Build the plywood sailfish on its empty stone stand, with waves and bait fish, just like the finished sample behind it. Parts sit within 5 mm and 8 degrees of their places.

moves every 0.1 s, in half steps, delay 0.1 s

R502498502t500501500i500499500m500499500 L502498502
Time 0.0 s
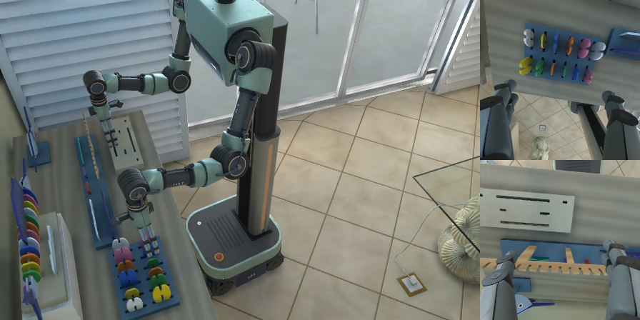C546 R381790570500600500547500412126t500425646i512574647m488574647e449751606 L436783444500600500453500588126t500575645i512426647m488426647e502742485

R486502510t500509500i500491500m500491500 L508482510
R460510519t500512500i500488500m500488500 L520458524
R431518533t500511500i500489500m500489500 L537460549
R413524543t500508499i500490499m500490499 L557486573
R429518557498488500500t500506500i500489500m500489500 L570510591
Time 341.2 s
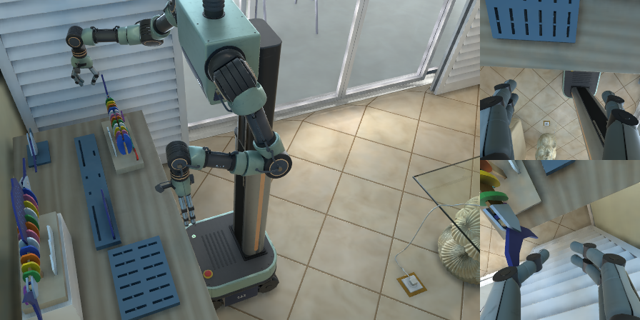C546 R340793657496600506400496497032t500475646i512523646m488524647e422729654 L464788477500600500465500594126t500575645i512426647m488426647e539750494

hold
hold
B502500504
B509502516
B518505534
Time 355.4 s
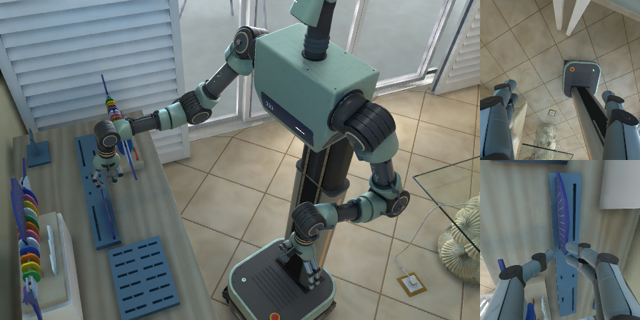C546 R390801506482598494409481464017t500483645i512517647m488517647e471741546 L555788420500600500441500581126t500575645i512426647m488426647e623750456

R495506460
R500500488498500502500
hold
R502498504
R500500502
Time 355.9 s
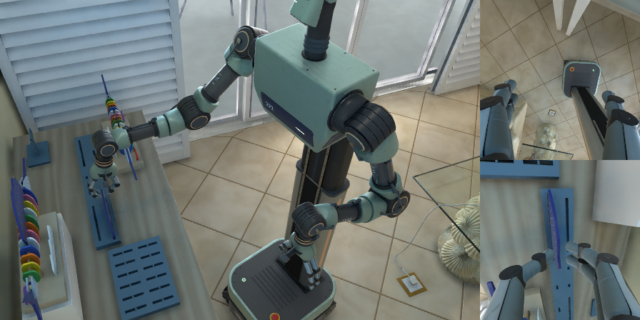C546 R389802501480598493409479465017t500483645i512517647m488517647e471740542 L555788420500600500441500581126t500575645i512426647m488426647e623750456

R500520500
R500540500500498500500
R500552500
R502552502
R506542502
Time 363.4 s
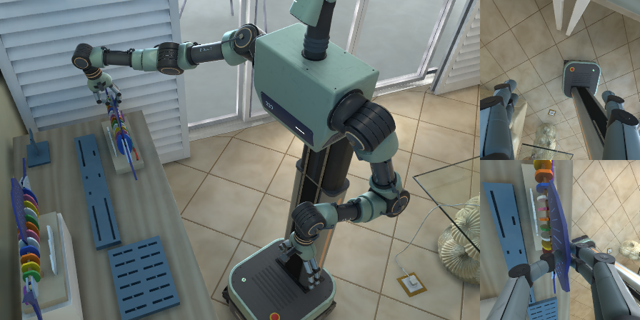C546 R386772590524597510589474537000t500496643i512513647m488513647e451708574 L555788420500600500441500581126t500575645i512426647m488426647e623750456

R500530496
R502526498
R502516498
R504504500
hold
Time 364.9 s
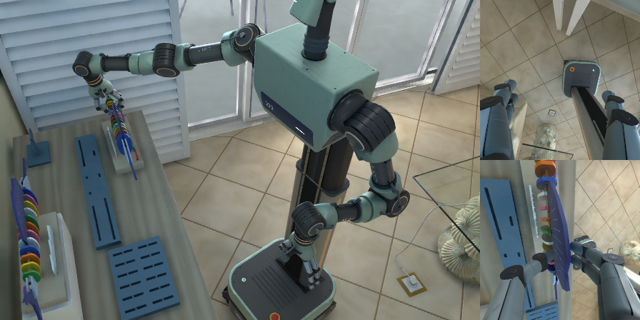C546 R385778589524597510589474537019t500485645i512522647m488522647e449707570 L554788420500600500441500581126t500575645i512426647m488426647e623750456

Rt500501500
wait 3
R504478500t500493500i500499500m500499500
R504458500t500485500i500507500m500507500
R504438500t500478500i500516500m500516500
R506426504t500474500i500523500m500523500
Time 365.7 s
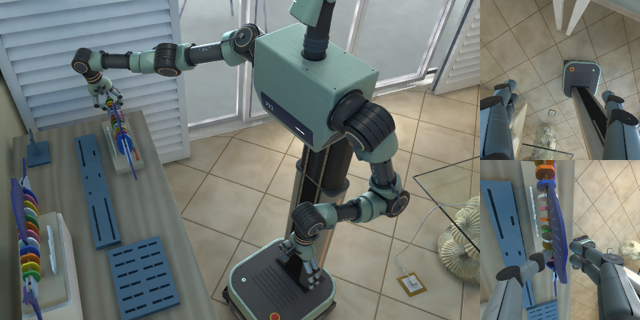C546 R385771589524597510589474537038t500472646i512527647m488527647e450708574 L554788420500600500441500581126t500575645i512426647m488426647e623750456

R512420518t500473500i500526500m500526500
R521420538t500475500i500527500m500527500
R531438563t500473500i500528500m500528500
R539458583t500477499i500523499m500523499
R544472593t500486499
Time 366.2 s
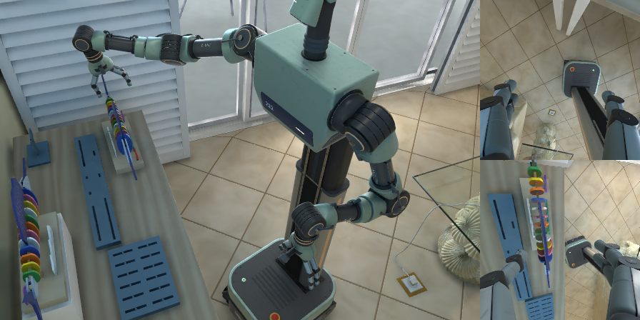C546 R390755601524597510589474537121t500431646i512569647m488569647e455704588 L554788420500600500441500581126t500575645i512426647m488426647e623750456

R544476593
R537478577i500501500m500501500
R531480561
R519488532
R510492512
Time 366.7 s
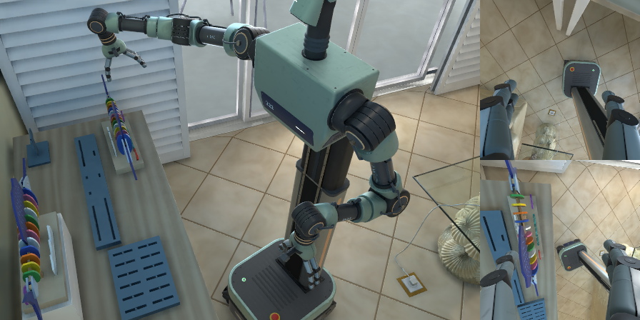C546 R398750619524597510589474537126t500425645i512574646m488574646e463695602 L555788420500600500441500581126t500575645i512426647m488426647e623750455

hold
R502498500
hold
hold
hold
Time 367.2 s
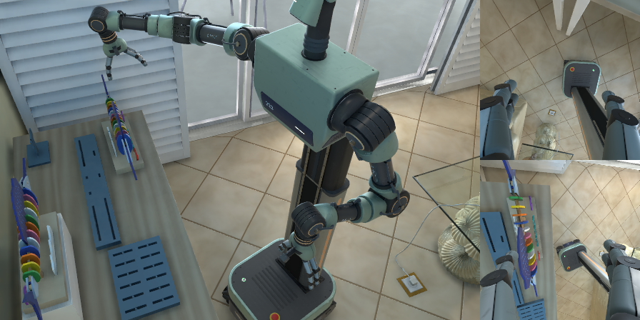C546 R398750619524597510589474537126t500425645i512574647m488574646e463695602 L554788420500600500441500581126t500575645i512426647m488426647e623750456

hold
hold
hold
hold
hold
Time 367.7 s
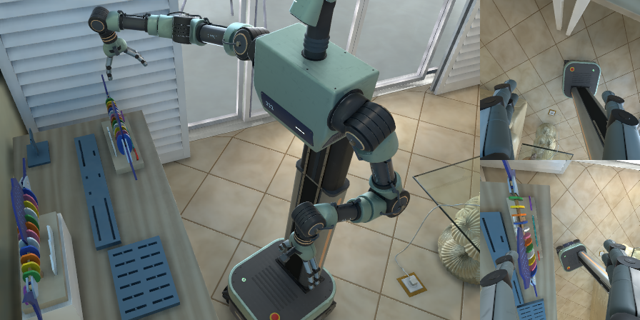C546 R398750619524597510589474537126t500425645i512574647m488574646e463695602 L554788420500600500441500581126t500575645i512426647m488426647e623750456

hold
hold
hold
hold
hold
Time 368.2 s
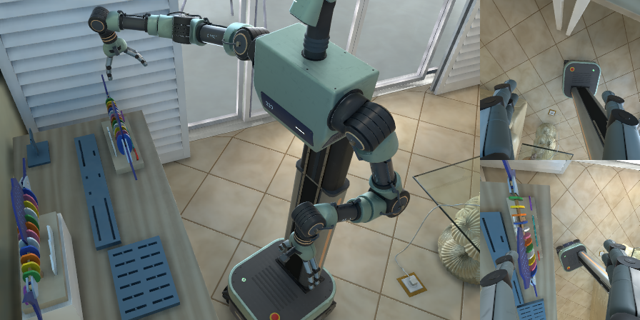C546 R398750619524597510589474537126t500425645i512574647m488574646e463695602 L554788420500600500441500581126t500575645i512426647m488426647e623750456

done
